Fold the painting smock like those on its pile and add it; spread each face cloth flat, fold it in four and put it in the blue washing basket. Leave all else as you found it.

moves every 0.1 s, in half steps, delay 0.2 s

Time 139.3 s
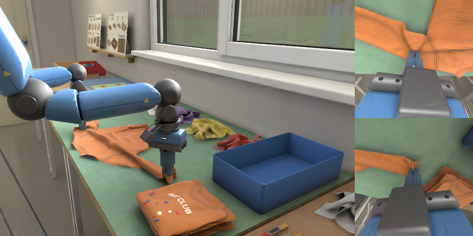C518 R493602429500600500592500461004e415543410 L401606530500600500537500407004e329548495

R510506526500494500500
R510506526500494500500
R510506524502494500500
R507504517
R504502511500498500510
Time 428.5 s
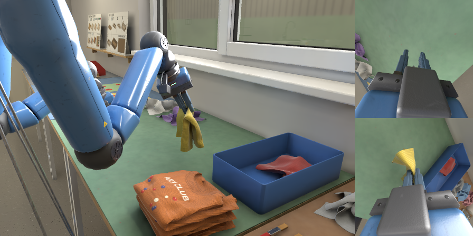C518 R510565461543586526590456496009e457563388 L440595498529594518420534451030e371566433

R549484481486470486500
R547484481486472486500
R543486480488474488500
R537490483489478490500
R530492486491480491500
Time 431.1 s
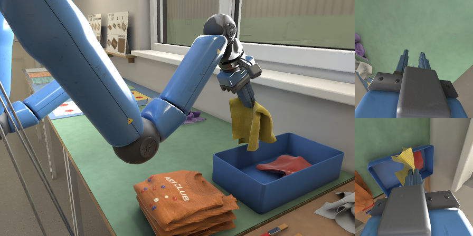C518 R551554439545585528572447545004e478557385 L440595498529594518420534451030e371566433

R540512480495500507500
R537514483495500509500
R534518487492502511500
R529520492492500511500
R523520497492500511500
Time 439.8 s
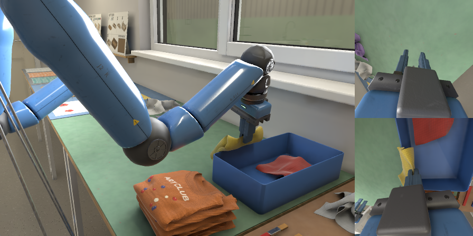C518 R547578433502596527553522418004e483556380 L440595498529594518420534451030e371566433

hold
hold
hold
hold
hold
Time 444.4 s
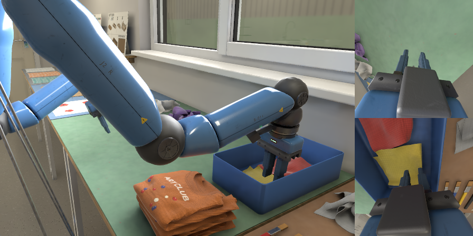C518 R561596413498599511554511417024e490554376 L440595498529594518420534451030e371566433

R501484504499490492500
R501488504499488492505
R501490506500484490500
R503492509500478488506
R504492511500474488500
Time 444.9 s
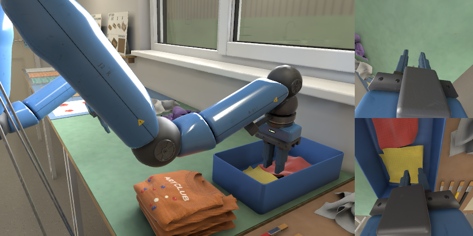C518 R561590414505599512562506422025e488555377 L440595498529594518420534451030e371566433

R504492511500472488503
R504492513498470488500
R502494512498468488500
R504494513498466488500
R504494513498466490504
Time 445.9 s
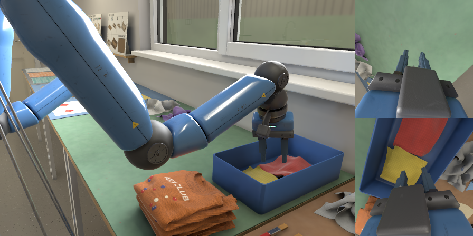C518 R563587420520597517594486468041e484557377 L440595498529594518420534451030e371566433

R505500509495474491500
R505502509495474491500
R504506511493474491500
R502506512494472489500
R502506512494472489500
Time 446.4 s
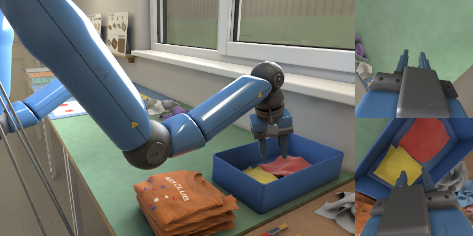C518 R564587423524595518597477494041e483557378 L440595498529594518420534451030e371566433

R504508511493472491500
R505510509493474491500
R503510509493476491500
R503510509493476491500
R503508509495478491500
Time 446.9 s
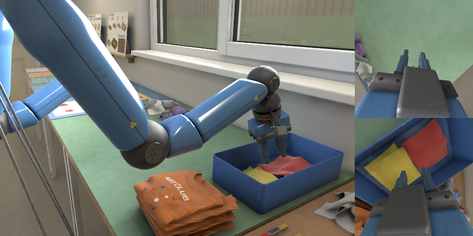C518 R566589426528594518592468521041e482557379 L440595498529594518420534451030e371566433

R501508508495480493500
R501506506495484493500
R501504504497488495500
R501504504498490498500
R501502504498494498500
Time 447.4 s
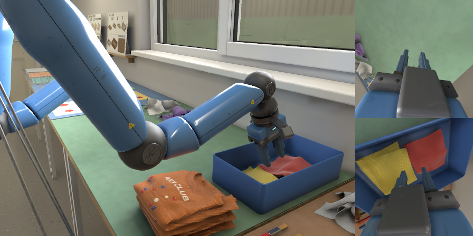C518 R566591429532593519583463541041e481558379 L440595498529594518420534451030e371566433

R502500502500498498500
hold
hold
hold
R498500500503500496500
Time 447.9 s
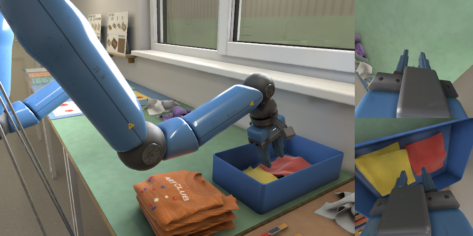C518 R567592429532593520581462545041e481558379 L440595498529594518420534451030e371566433

R498502500505498491500
R500506500509498483500
R500508502512498477500
R499510504512498476500
R500510502512498477500
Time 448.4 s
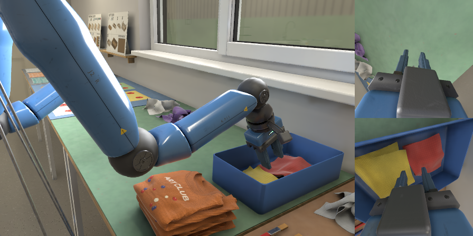C518 R567593430540588525576453544041e477560377 L440595498529594518420534451030e371566433

R502510502511498481500
R502512502508498485500
R504512503505498491500
R507514505503500494500
R511514506
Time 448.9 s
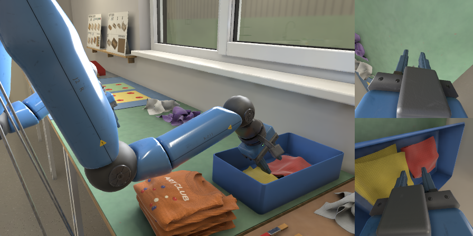C518 R567596430554577534565436540041e467565371 L440595498529594518420534451030e371566433

R513512508
R515510508
R515510510
R515510510
R515506508
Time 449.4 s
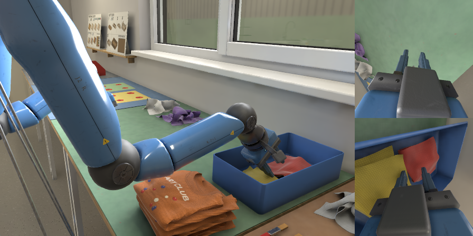C518 R570600432556576534564435540041e468564372 L440595498529594518420534451030e371566433

R511504506
R507504505
R506502503
hold
hold
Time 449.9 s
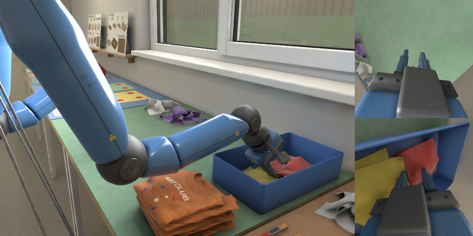C518 R573602434556576534565435540041e472563374 L440595498529594518420534451030e371566433

hold
R500502500497500504500
R502502502495500507500
R504504503492500513500
R506506503489500519500
R506506503489498521500
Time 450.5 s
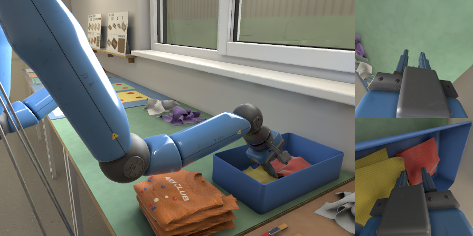C518 R574602435554578533566437541041e473562375 L440595498529594518420534451030e371566433

R506506503489498519500
R504506503492500515500
R502504502495500509500
R502504502497500506500
hold
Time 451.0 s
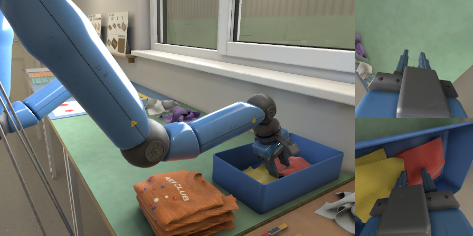C518 R575603435539589525575453547041e483557380 L440595498529594518420534451030e371566433

hold
R502504502497500504500
R504506503493500509500
R504508503489500517500
R504508503486502522500
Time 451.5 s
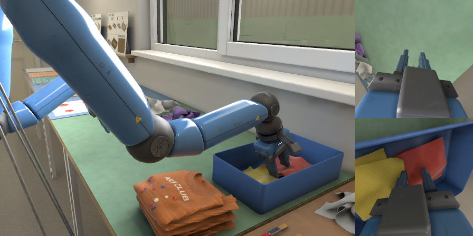C518 R575603435536591523577458548041e485555382 L440594498529594518420534451030e371566433

R505510505484502524500
R505508505486500522500
R504508503489500519497
R502506502492500513509
hold
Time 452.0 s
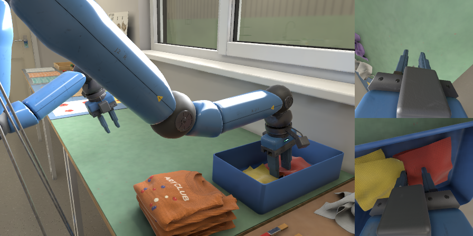C518 R576605436517598510583480552041e497544389 L440595498529594518420534451030e371566433

hold
R502502500500500500500
R502502500500500500490
hold
hold
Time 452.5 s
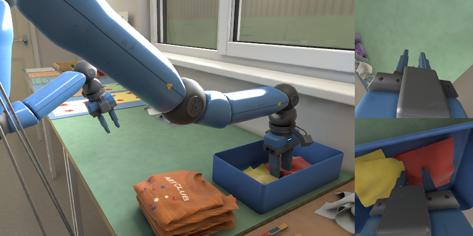C518 R576606436511599506584488552041e501539392 L440595498529594518420534451030e371566433

hold
R500500500500500500509
hold
hold
hold
hold
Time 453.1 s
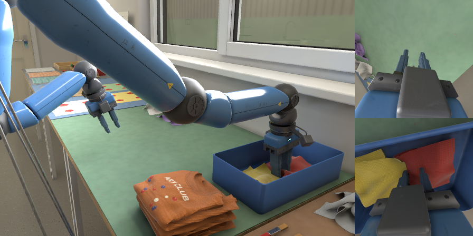C518 R576606436510599506584488552031e501539392 L440595498529594518420534451030e371567433

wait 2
R500502500
hold
R500504500500500500494
R498504500
R496504497500500498487
R494504497
R493504495500500500481
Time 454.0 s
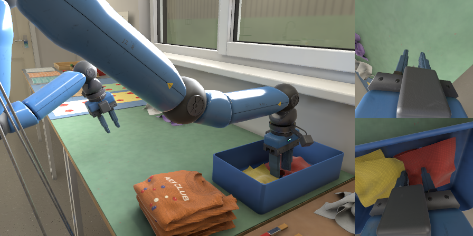C518 R576606436511599506584487552040e501539392 L440595498529594518420534451030e371566433

R496504497
R496504497500500500492
R494506497
R496506497500502500494
R495508495
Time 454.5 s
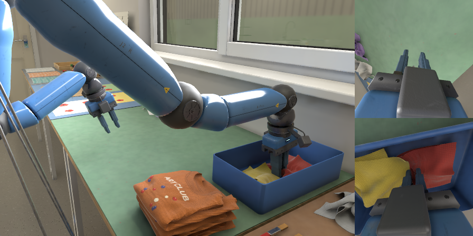C518 R574606435511599507584487552014e499541391 L440595498529594518420534451030e371566433

R495508495500500502494
R493508493500500502494
R493510493
hold
R495510495
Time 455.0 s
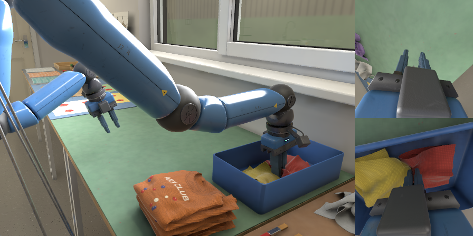C518 R574606435512599507584486552008e498542390 L440595498529594518420534451030e371566433

hold
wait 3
R500500498500500500500
R498498498500500502500
R500494498500500502500
R504484501500500498500
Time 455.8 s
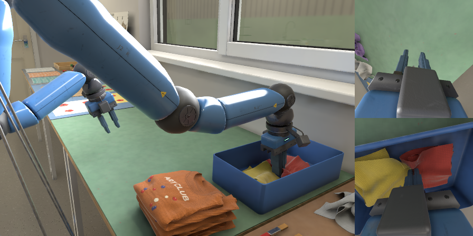C518 R574605435513599508584485552005e498543390 L440595498529594518420534451030e371566433

R508476501501500496500
R509470505503500496500
R511468506503500494500
R511466506503500494500
R511462508505500495500
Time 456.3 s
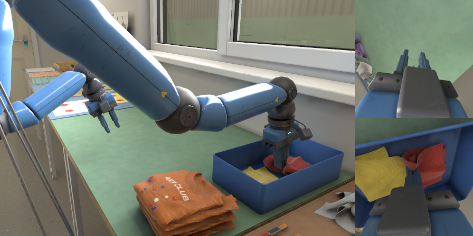C518 R576599436515598509584482552004e498543390 L440595498529594518420534451030e371567433

R515460510505500493500
R515462508505500493500
R511464508503500492500
R509474505503500494500
R506484503
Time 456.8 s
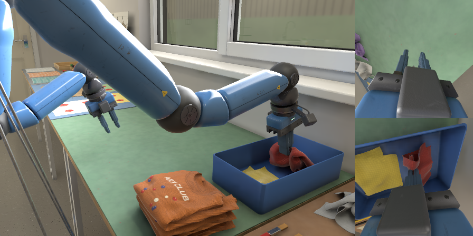C518 R579589438521597513582475551004e498543390 L440595498529594518420534451030e371567433

R504492501
hold
R500500500
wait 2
R498490500500500498500
R500478502503500496500
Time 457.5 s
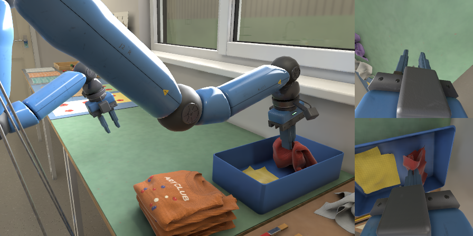C518 R580586439523596514582473551004e499542390 L440595498529594518420534451030e371566433

R500462502503500494500
R500450502503502494500
R499442504505502493500
R501438504505500493500
R499442504505500493500
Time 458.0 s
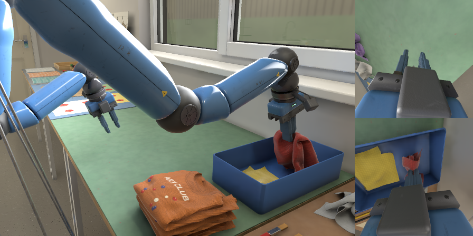C518 R580578439527595516581469550004e498543390 L440595498529594518420534451030e371566433

R499446506505500493500
R493452507505500493500
R488456512505500493500
R481460519505502493500
R476462525505504493500
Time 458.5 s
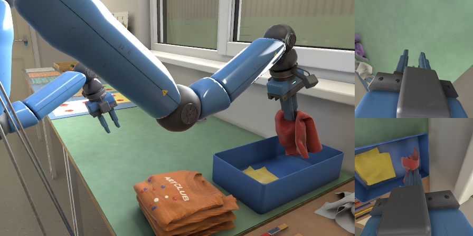C518 R580563441534592521579460548004e498542391 L440595498529594518420534451030e371566433

R471470528505504495500
R469480532504504499500
R468494538504506501500
R465502543504510503500
R458508550503514505500
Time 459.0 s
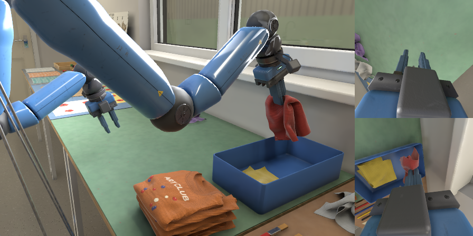C518 R573554447539589524578455543004e494544394 L440595498529594518420534451030e371566433

R452512559505516507500
R450514563507518509500
R452514561507520509500
R457512556507520507500
R462510549505516507500
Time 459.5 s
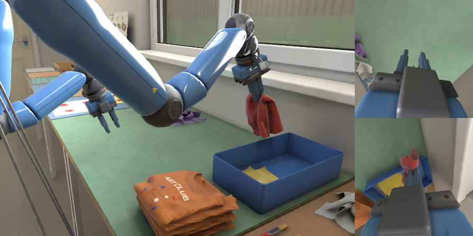C518 R561557462537590523585457530004e489543401 L440595498529594518420534451030e371566433

R472508536503512505500
R482506524504508503500
R490504511502504502500
hold
hold
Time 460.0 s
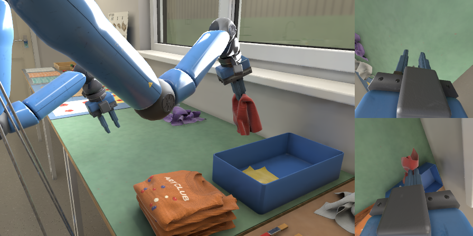C518 R552560474536591521591461516004e485542407 L440595498529594518420534451030e371566433

hold
hold
hold
hold
hold
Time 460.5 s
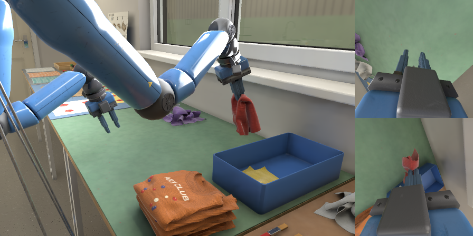C518 R552560475535591521591461516004e485542407 L440595498529594518420534451030e371566433

hold
hold
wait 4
R500500500502504500500
R502500502502508502500
R504500503503512505500
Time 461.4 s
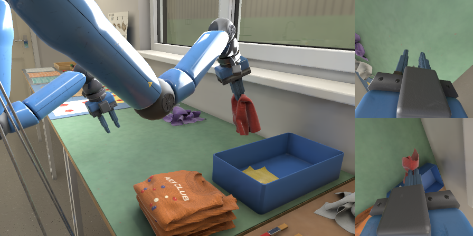C518 R552560475535591521591461516004e485542407 L440595498529594518420534451030e371566433

R506502503505516505500
R506504503505522507500
R507504505507526507500
R507504505509528509500
R508504503509530509500
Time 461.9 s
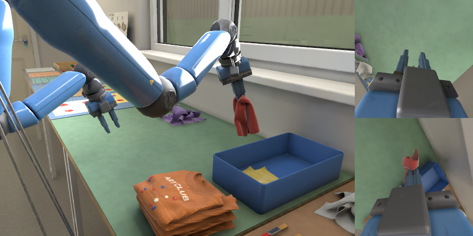C518 R553560475534592520594465502004e486540408 L440595498529594518420534451030e371567433

R510504503509530509500
R509506505509530509500
R507506505509528509500
R506506503509528509500
R506506501509528509500
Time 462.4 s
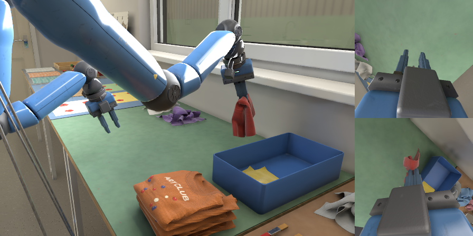C518 R555562477531593518593474472004e488537410 L440595498529594518420534451030e371566433

R508506501509528509500
R508508501508530511500
R510508500508532511500
R510508500508532511500
R509510497508532511500
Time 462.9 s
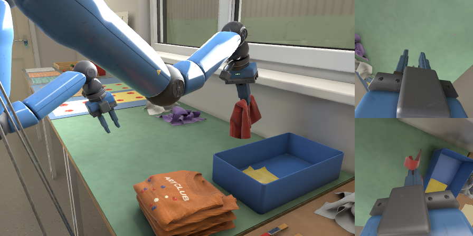C518 R557564477527595518583487446004e491534411 L440595498529594518420534451030e371566433

R509510495508530511500
R511510496508528511500
R511510494509526509500
R509510493509522509500
R509510491507514507500
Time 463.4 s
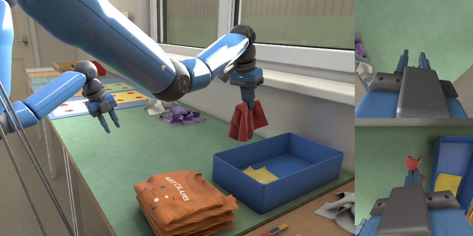C518 R560567477521596518564500423004e494531410 L440595498529594518420534451030e371566433

R510508489505508507500
R508510485505504507500
R509508483505502505500
R511506479506500503500
R516504476506500503500
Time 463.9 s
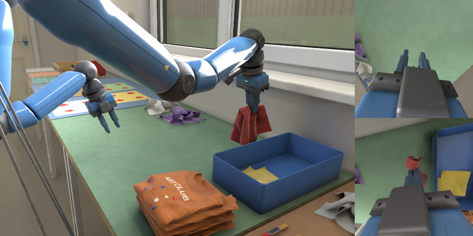C518 R563570474517596521554509416004e496532408 L440595498529594518420534451030e371566433

R516506472503498505500
R519508469503498505500
R519508467503500505500
R521508467503500505500
R519508469503498505500
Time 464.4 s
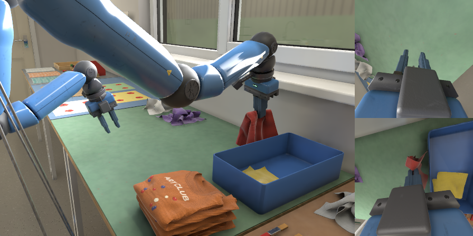C518 R567572467513596526554515417004e499533403 L440595498529594518420534451030e371566433

R519508467501498504500
R522512463501500504500
R524516461501500504500
R524520459501500506500
R524522461
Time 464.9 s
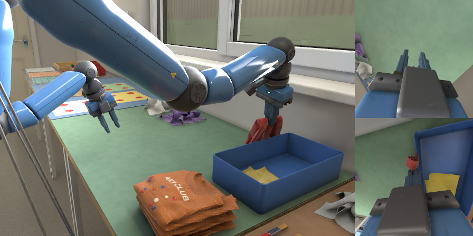C518 R573575458509596528553519418004e503534397 L440595498529594518420534451030e371566433

R519518469502500502500
R511512479
R506506489500500502500
hold
hold
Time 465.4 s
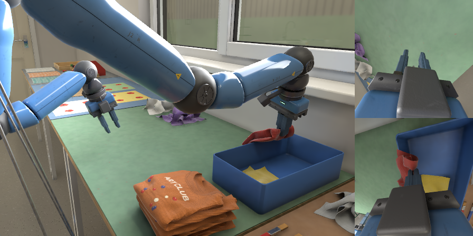C518 R579580449505595529553522418004e506533393 L440595498529594518420534451030e371566433

R500498500
hold
hold
R495492507498500498500
R487484516497500495500
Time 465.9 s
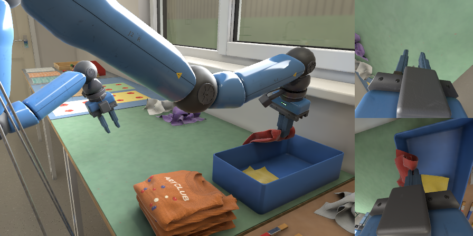C518 R579580448504596529553522418004e507533393 L440595498529594518420534451030e371566433

R477476529497500495500
R470470538495500493500
R467470542493500493500
R465476543495500493500
R463484543495502493500
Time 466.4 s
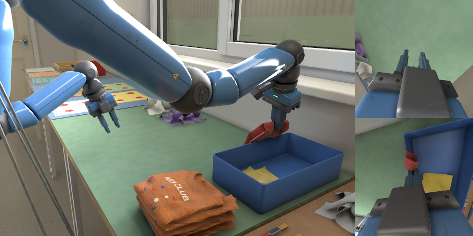C518 R574575454509596526553518417004e503534396 L440595498529594518420534451030e371566433

R461492543495502495500
R457494546495500495500
R452494547495500495500
R450494547495500495500
R449496545495502495500
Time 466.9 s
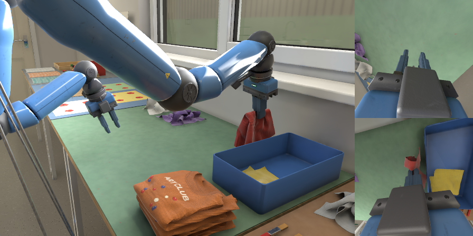C518 R564571466514597521554510416004e497535404 L440595498529594518420534451030e371566433

R449498541494502497500
R452500537496500497500
R452502535496500497500
R451504531496500499500
R449508529496500501500
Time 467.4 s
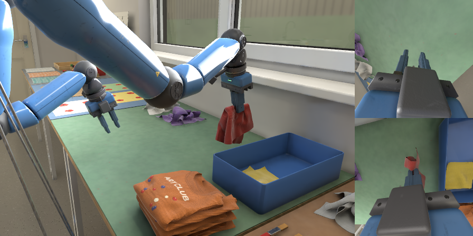C518 R550570478519597516553504415004e489536411 L440595498529594518420534451030e371566433

R447514526496500501500
R448518522496500501500
R449518518497500504500
R454518511497500504500
R457518504497500504500
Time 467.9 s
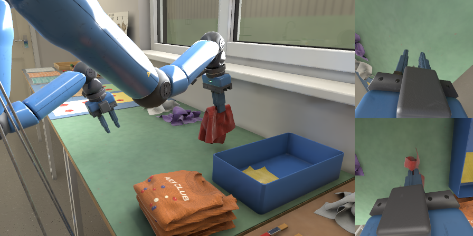C518 R537573485518598512553501415004e482537415 L440595498529594518420534451030e371566433

R460520496497500504500
R461522490497500504500
R460524486
R462524486497500504500
R469518489
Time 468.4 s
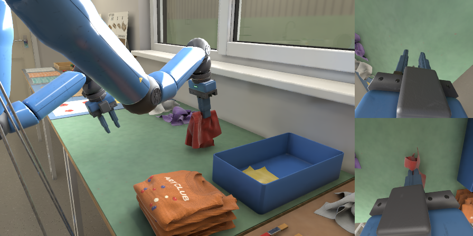C518 R524579486515598509553500415004e476541414 L440595498529594518420534451030e371566433

R479512491
hold
R498502500
R500500500
hold
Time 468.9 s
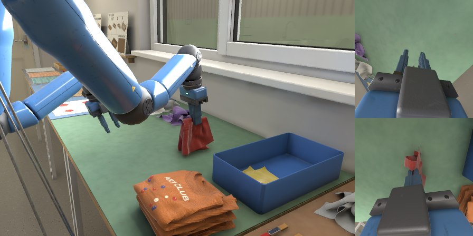C518 R517584484514599508553500415004e472546411 L440595498529594518420534451030e371567433

hold
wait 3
R502506502
R506514503
R512522504500502502500
R515528506
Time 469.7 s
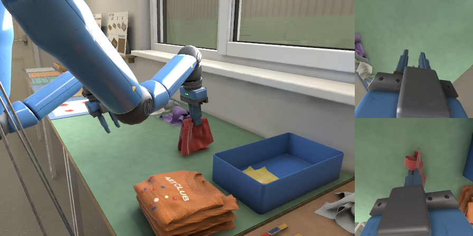C518 R517585484513599508553500415004e472546411 L440595498529594518420534451030e371566433

R515532506500500502500
R515532506
R513532506500500502500
R513534506497500504500
R513534506
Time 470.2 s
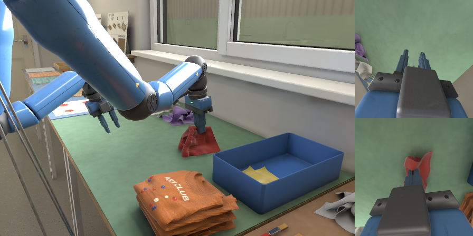C518 R521593486512599507553500415004e474544412 L440595498529594518420534451030e371566433

R513532506500500502500
R511526506500500502500
R510518503500500502507
R506508503
R504500501500500500517
